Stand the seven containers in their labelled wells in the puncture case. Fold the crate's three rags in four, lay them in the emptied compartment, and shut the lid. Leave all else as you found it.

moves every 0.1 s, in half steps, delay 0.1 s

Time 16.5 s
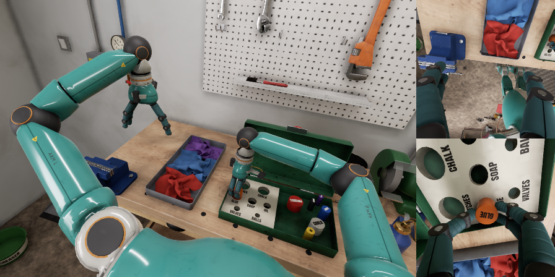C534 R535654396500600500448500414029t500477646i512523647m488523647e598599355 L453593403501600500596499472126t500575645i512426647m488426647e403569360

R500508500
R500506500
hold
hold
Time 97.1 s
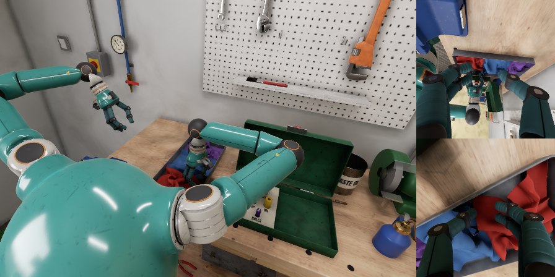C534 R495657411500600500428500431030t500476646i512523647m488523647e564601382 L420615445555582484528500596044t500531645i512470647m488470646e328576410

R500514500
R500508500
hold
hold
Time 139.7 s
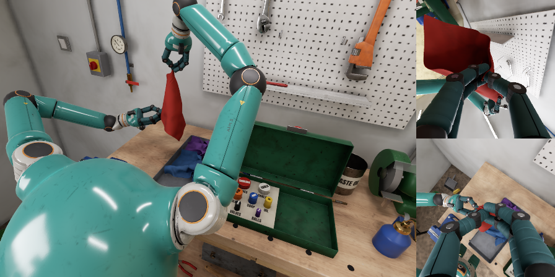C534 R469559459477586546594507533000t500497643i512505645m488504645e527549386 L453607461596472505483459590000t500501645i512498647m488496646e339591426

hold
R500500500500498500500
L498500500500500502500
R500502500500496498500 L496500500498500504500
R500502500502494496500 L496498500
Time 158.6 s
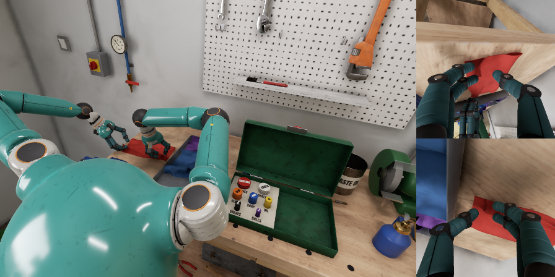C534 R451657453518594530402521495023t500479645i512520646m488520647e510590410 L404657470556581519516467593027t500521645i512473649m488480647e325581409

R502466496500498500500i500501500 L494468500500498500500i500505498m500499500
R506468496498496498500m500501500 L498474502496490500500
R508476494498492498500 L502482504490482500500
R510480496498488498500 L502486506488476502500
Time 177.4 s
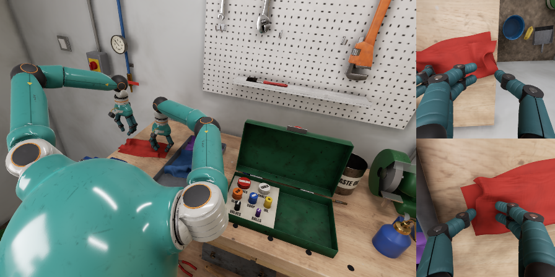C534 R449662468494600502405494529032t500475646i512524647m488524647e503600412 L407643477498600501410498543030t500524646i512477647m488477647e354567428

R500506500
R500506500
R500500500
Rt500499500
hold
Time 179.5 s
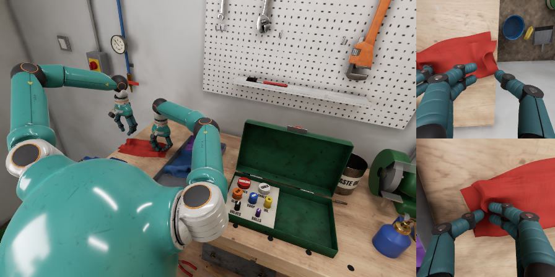C534 R449664469494600502405494529002t500492639i512511642m488511643e502601412 L407643477498600501410498543030t500524646i512477647m488477647e354566428

R496506500t500505499i500494499m500494499
R496506502t500504500i500494499m500496500
R496508502t500505499i500494499m500496500
R496508502t500505499
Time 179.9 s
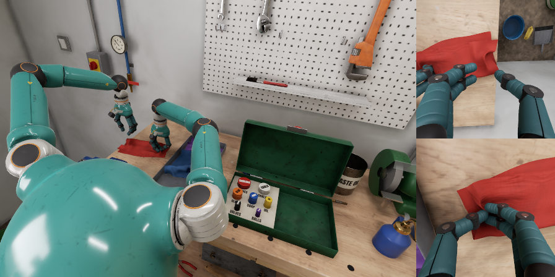C534 R448664469494600502405494529000t500496639i512506642m488505642e501601412 L407643477498600501410498543030t500524646i512477647m488477647e354566428

R494508502t500508497i500493498m500495498
R494508502t500508497m500495498
R494508502t500509497i500492498m500494498
R494508502t500509496i500492497
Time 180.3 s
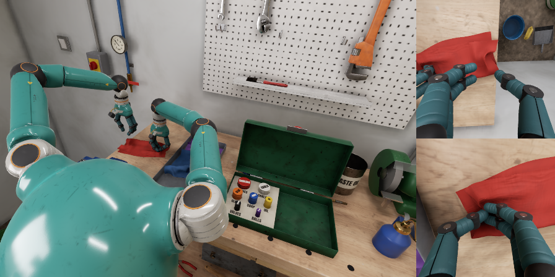C534 R447664469494600502405494529000t500496640i512505643m488504642e500601412 L407643477498600501410498543030t500524646i512477647m488477647e354566428

R494508500t500510496i500491497m500493498
R494506500m500493497
R494506500i500491497m500493497
R494508500t500511495i500490496m500492497
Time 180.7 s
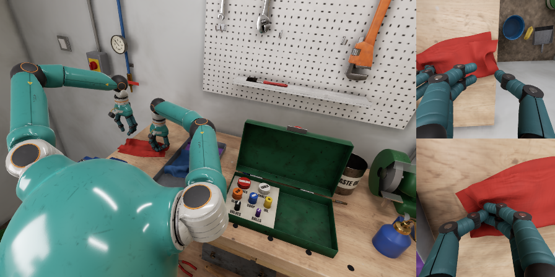C534 R446664469494600502405494530000t500497641i512505643m488503643e499602412 L407643477498600501410498543030t500524646i512477647m488477647e354566428

hold
R496508500i500490496
Rt500512494i500489496m500492496
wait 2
Rm500491496
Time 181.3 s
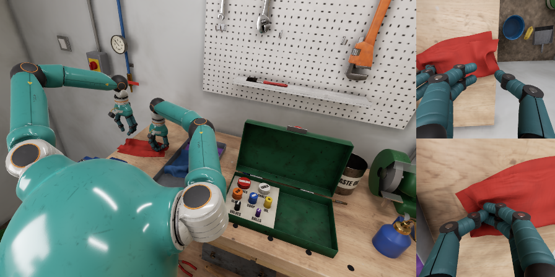C534 R446663469494600502405494529000t500497642i512504644m488502644e498602412 L407643477498600501410498543030t500524646i512477647m488477647e354566428

R498508500
R498506500
R498502500i500489495
R496496500
R496488500
R498478500
R498470500t500512494
R498468500
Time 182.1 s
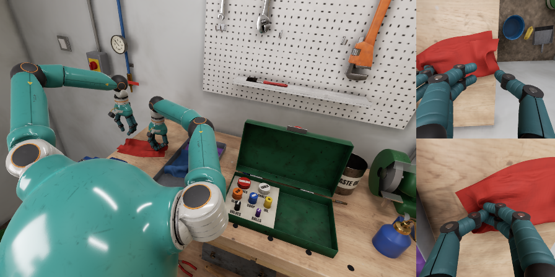C534 R445661469494600502405494529000t500497642i512504644m488502644e498600412 L407643477498600501410498543030t500524646i512477647m488477647e354566428

R498470500
R498474500t500512493m500490495
R498480500i500488494
R498488500
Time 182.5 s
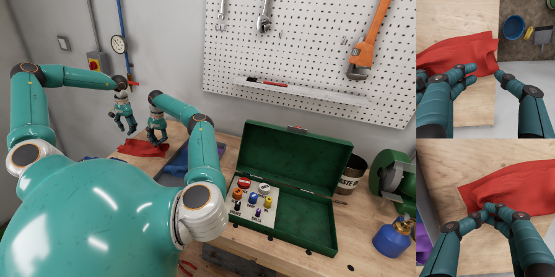C534 R445654469494600502405494529000t500498642i512504644m488502644e497597412 L407643477498600501410498543030t500524646i512477647m488477647e354566428

R498492500
hold
hold
hold
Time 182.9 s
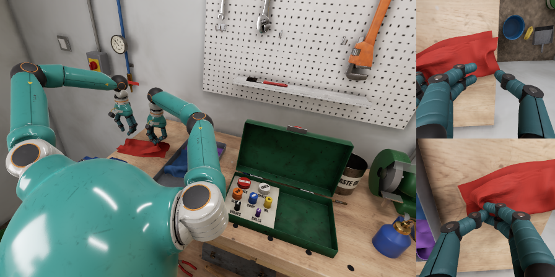C534 R444652469494600502405494529000t500498642i512504644m488502644e497596411 L407643477498600501410498543030t500524646i512477647m488477647e354566428

R502502498
R504504496
R506506492
R508510488
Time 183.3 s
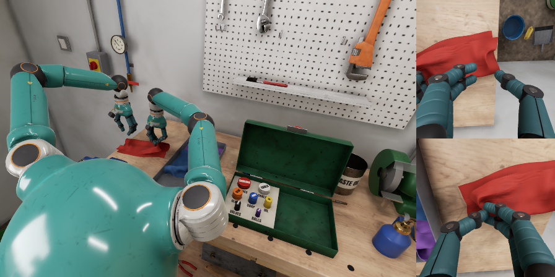C534 R445653469494600502405494529000t500498642i512504644m488502644e498596411 L407643477498600501410498543030t500524646i512477647m488477647e354566428

R512516488
R514520490
R516524498
R514524502
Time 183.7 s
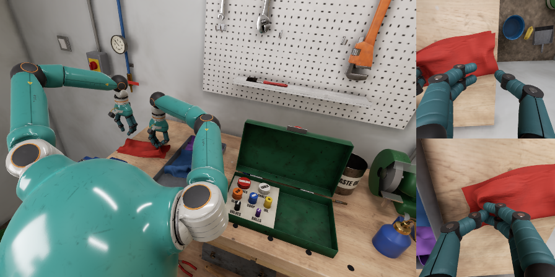C534 R447656467494600502405494529000t500498642i512504644m488502644e503597412 L407643477498600501410498543030t500524646i512477647m488477647e354566428

R512522504
R508516504e504502500
R506512504
R504506502
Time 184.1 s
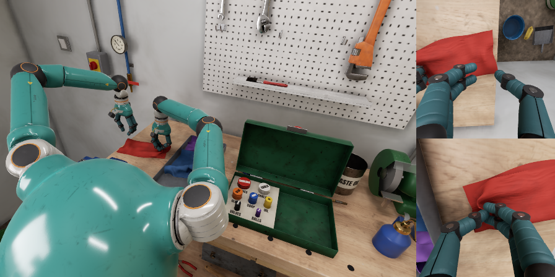C534 R450661467494600502405494529000t500498642i512504644m488502644e505599412 L407643477498600501410498543030t500524646i512477647m488477647e354566428

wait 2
Ri500488495
Rt500507497i500493497m500495498
Rt500496501i500502500m500504501
Rt500488504i500509502m500511503
Rt500487504i500510502m500510502
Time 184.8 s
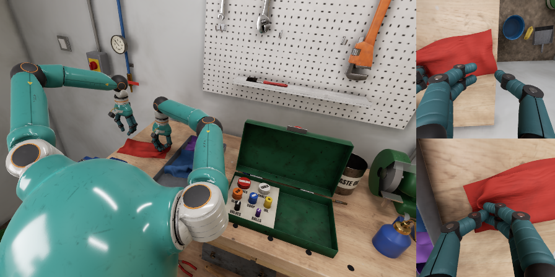C534 R450661467494600502405494529000t500497642i512504645m488504645e505600412 L407643477498600501410498543030t500524646i512477647m488477647e354566428

Rt500488503i500509501
Rt500496501i500504501
Ri500501500
Rt500497499i500504500m500505500
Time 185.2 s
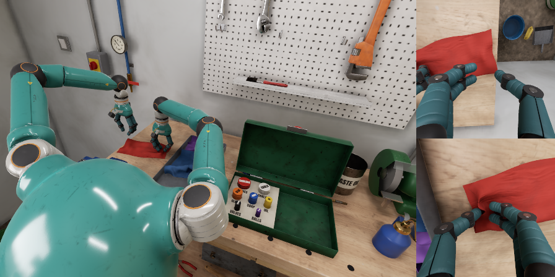C534 R450661467494600502405494529013t500484646i512515647m488513647e505600412 L407643477498600501410498543030t500524646i512477647m488477647e354566428

Rt500496500i500504500m500506500
hold
Rt500498500
Rt500498500i500502500m500502500
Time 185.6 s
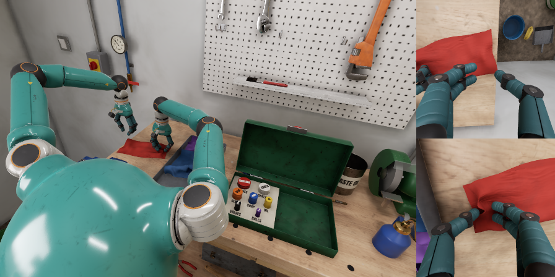C534 R450661467494600502405494529021t500480646i512518647m488519647e505600412 L407643477498600501410498543030t500524646i512477647m488477647e354566428

Rm500501500
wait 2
R500496500 L500498500500504500500
R500488500t500499500i500501500m500501500 L502496500500508500500
R500474500 L504494502500512500500
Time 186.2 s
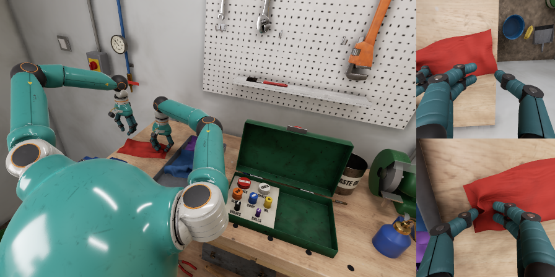C534 R450660467494600502405494529024t500479646i512520647m488520647e505599412 L407643477498600501411498545030t500524646i512477647m488477647e354566428

R502464500t500498500i500502500m500502500 L508492502498518500500
R508458494502496500500i500502500m500502500 L516490504498526502500
R514458488506490502500t500497500i500503500m500503500 L524490506498532502500
R520462486510480506500t500498500 L528492508500534502500
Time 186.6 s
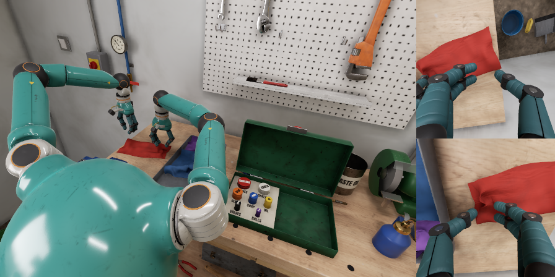C534 R451652467494600503404493527028t500477646i512522647m488522647e506596411 L409641477498600500419498559030t500524646i512477647m488477647e356566428

R522472484512472508500t500498500i500503500m500503500 L528496508500536502500
R526478480514470508500e568486486 L530496508498536502500
R528478476514468508500t500498500i500502500m500502500e570486482 L532496508498536502500
R528478476514468508500 L534494508500536502500
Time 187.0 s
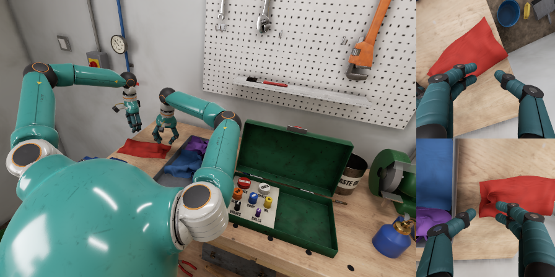C534 R456646463487599511401486506033t500475646i512525647m488525647e520592409 L416640479497600500438498578030t500524646i512477647m488477647e361567431

R528478476514470508500t500497500i500502500m500502500 L534496508500536502500
R530478478514470508500 L534498508500536502500
R530480478514468508500t500497500i500502500m500502500 L534500508500536502500
R528486478516470508500i500502500m500502500 L534500506500534502500e530502510
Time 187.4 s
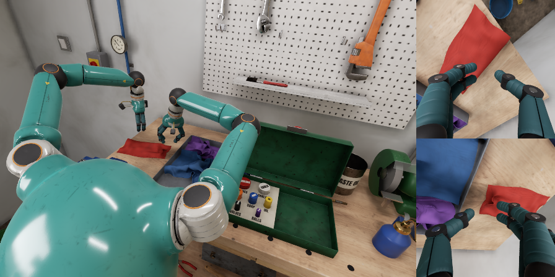C534 R462641458478596518404481480038t500472646i512527647m488527647e534591404 L423639481495600501462497592030t500524646i512477647m488477647e368568434

R528490478518472508500i500502500m500502500 L536504504500532502500e534498508
R526492478520472506500 L538508502498530502500
R526496478522472506500t500499500i500502500m500502500 L538510504498526502500
R524496480522474506500 L536512502498526502500
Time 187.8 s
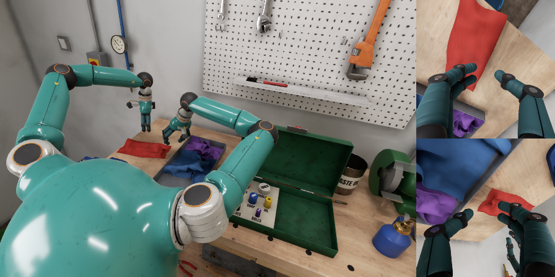C534 R468639453468591526412481457041t500470646i512529647m488529647e547593397 L431640482494600501485498599030t500524646i512477647m488477647e375568436

R524498480522474504500t500498500i500502500m500502500 L536512500500526502500
R526500480524474504500 L538514500500526502500
R526502480524474506500t500498500i500502500m500502500 L538516500498526502500
R526502480524474506500 L538516500498524502500
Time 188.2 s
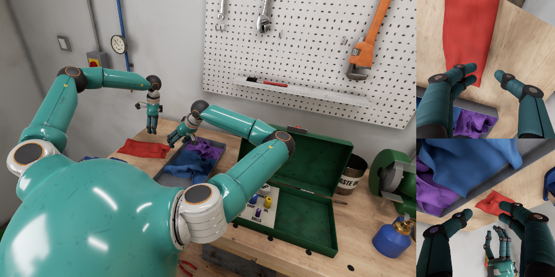C534 R473638449459584534423488437045t500469646i512530647m488530647e558596388 L439643482493600502505499600030t500524646i512477647m488477647e383571438

R526502480524474504500t500498500m500502500 L538514500500526502500
R524500480524474504500e540510450 L536514498500526502500
R524500482522476506500i500501500e536508450 L534514498498524500500
R520502484518480504500 L530512500498520500500
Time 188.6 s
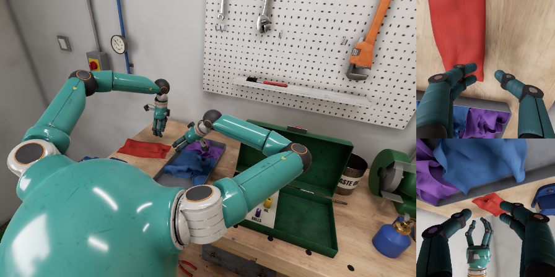C534 R479638445448575540438499422048t500467646i512532647m488532647e568600377 L448646481492600502525500597030t500524646i512477647m488477647e390574440

R516502488514482504500 L524510500500516502500
R510500492510488502500 L516506500500510500500
R506500496506494502500 L510504500500506500500
R502500498
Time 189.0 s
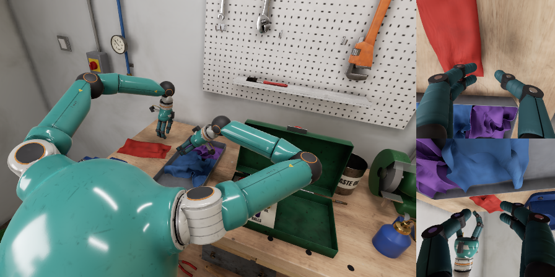C534 R482638442442570541447506416049t500467646i512532647m488532647e573602370 L452648481492600502535501594030t500524646i512477647m488477647e395576441

hold
R500500500500500500500
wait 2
L500502500
L500506498m500501500
L500512494498498498500
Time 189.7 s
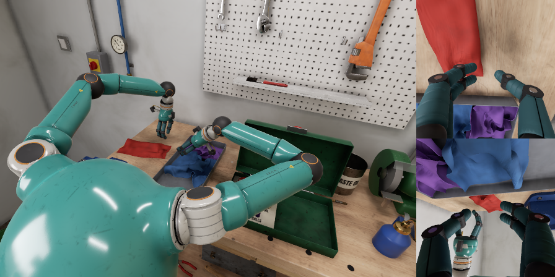C534 R482638442441570541447506415049t500467646i512532647m488532647e573602369 L453648481492600503535500594030t500524646i512477647m488477647e396576441

L500516492496496498500t500499500i500501500
L502522490496494498500t500496499i500504499m500503499
L504526490496492496500t500498500i500502500m500502500
L502528488496492496500t500495499i500504499m500504499
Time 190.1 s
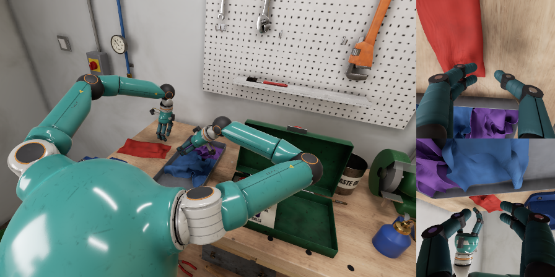C534 R482638442441570541447506415049t500467646i512532647m488532647e573602369 L453652480493600500533502594027t500523645i512478647m488478646e395578441

L500526488496492496500t500501500i500499500m500499500
L502524490496494498500t500500501i500500501m500500501
L502520492496496498500t500501501i500499501m500499501
L502514494
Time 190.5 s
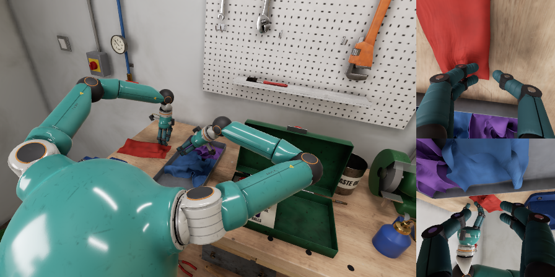C534 R482638442441570541447506415049t500467646i512532647m488532647e573602369 L453658477495600497527504596024t500521645i512480646m488480646e394581442

L500506498498498498500
L500504498
hold
L500500500
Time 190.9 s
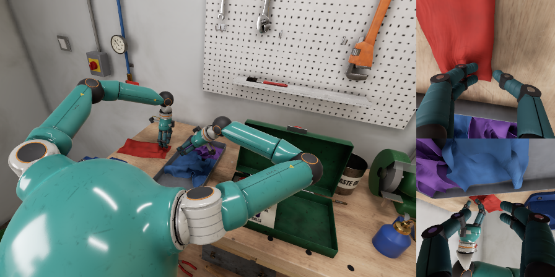C534 R482638442441570541447506415049t500467646i512532647m488532647e573602369 L453660477497600495526505596024t500521646i512480647m488479647e394582443

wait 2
L500502500
L500504500
L500506500
L500508500
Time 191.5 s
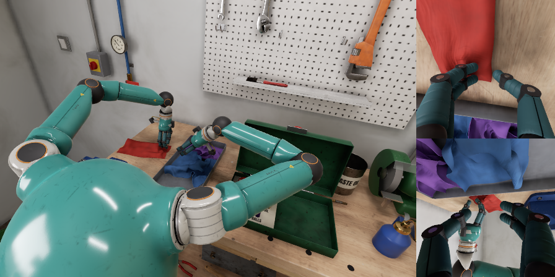C534 R482638442441570541447506415049t500467646i512532647m488532647e573602369 L453660477497600495526505596024t500521646i512480647m488479647e394582443

L500508500
L500508500
L500508500
L500508500
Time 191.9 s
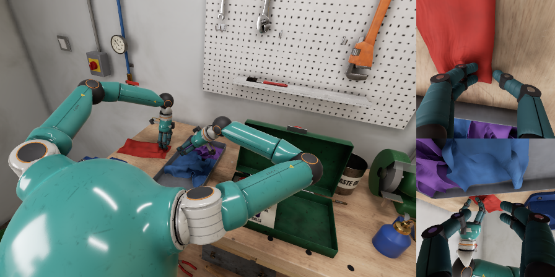C534 R482638442441570541447506415049t500467646i512532647m488532647e573602369 L454662477497600495526505596024t500521646i512480647m488479647e394583443

L500508500
L500500500
Lm500501500
hold
hold
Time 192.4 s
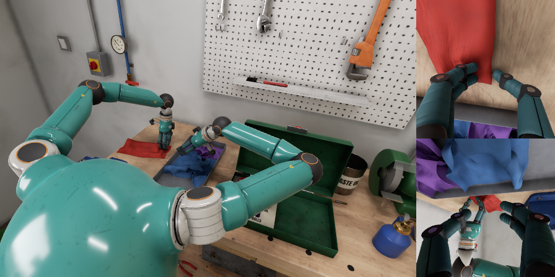C534 R482639442441570541447506415049t500467646i512532647m488532647e573602369 L454662477497600495526505596024t500521646i512480647m488480647e394583443

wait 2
L500502500i500501500m500501500
L500504500
hold
L500506500
Lt500497499i500503499m500502499
Lt500493498i500506498m500505499
L498506498t500488495i500510496m500509497
L498506498t500482492i500514495m500514495
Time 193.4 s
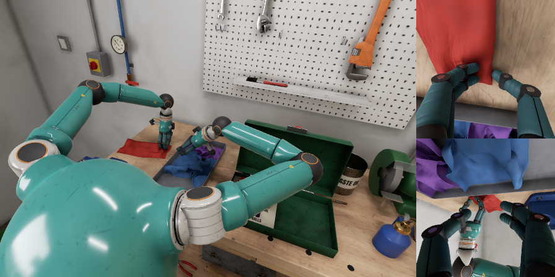C534 R482639442441570541447506415049t500467646i512532647m488532647e573602369 L454662477497600496526505596019t500518645i512483646m488482646e394584443

Lt500483492i500513495m500514495
L500504502t500489496i500509497
Lt500494499i500505499m500507499
L500504500t500497500i500503500m500504500
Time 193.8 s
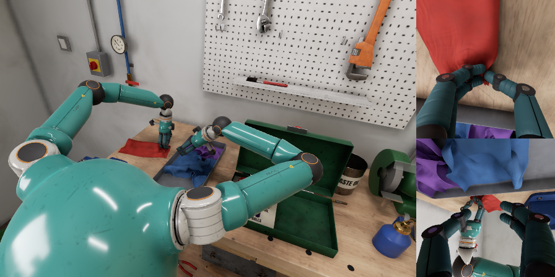C534 R482638442441570541447506415049t500467646i512532647m488532647e573602369 L453663476497600495526505596000t500506641i512492644m488490644e394584443

L500506500t500500501i500502501m500502501
Lt500501501i500501501m500501501
Lt500501501i500500501m500500501
Lt500503502i500497501m500498502
Lt500503502i500498501m500497502
Lt500497500i500502500m500501501
L500506500t500493497i500506498m500505499
Lm500504499
Lt500489494i500509496m500508497
Lt500487494i500510496m500510497
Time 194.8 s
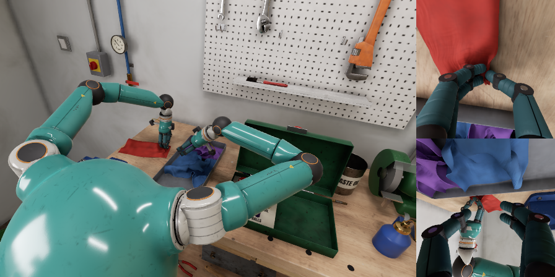C534 R482639442441570541447506415049t500467646i512532647m488532647e573602369 L453663476497600495526505596000t500508643i512493645m488491644e394584443

Lt500485492i500512495m500511496
hold
Lt500484492m500512496
hold
hold
Li500513494m500512495
Lt500484491
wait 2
L500502500
L498498500500500498500
L496490498500500496500
L496478496500502492500
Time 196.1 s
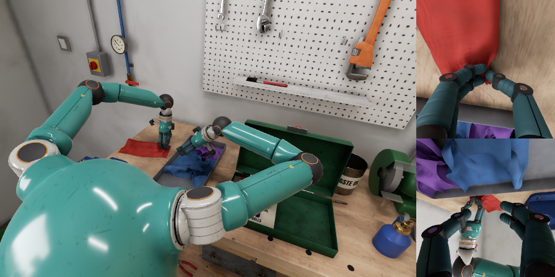C534 R482639442441570541447506415049t500467646i512532647m488532647e573602369 L453663476497600495526505596000t500507644i512494645m488492645e393584443

L496468492502502490500
L494464490502502488500
L492462488500504486500
L490462486498504486500
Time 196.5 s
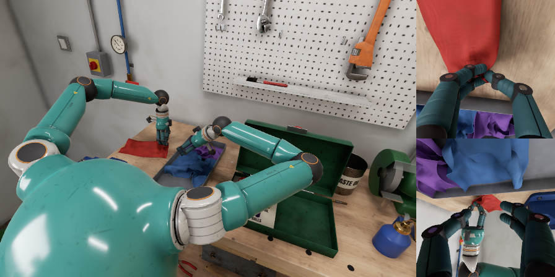C534 R482638442441570541447506415049t500467646i512532647m488532647e573602369 L452656475504600496528502596000t500506643i512494645m488493644e387580442

L490462484498502484500
L488464482496502484500
L486466478496502484500
L486466476496502482500
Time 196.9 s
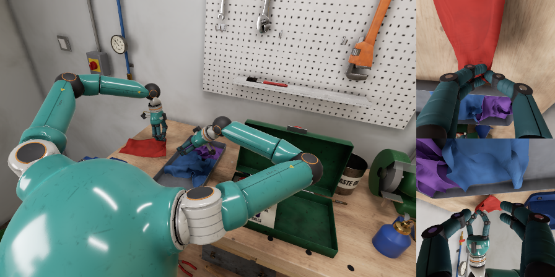C534 R482638442441570541447506415049t500467646i512532647m488532647e573602369 L450648471516599495530500595000t500506643i512494645m488493644e376577440

L488466476496502482500
L486468476496502484500
L486468478496502482500
L488468478496502480500
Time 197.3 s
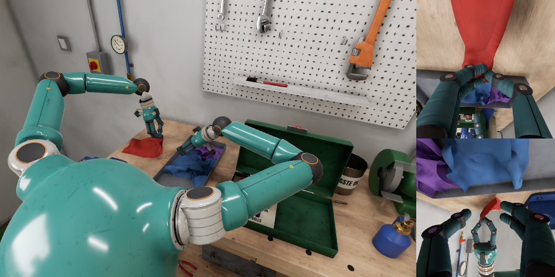C534 R482638442441570541447506415049t500467646i512532647m488532647e573602369 L447640466529596492531498595000t500506643i512494645m488493644e365576437

L488468478496502480500
L488470480494502482500
L490474482494502486500
L492480486496502488500
